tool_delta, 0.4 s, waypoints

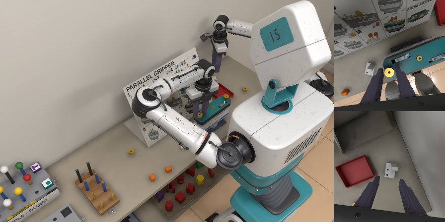R 250 1126 1338, 0 100 0, -14 0 99, 51. L 140 1082 965, 0 100 0, 89 0 46, 31. Base. Camera 2070, 0 74 67, 100 0 0

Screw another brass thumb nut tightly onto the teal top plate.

R500500500 L500500500500500501469 B500500500
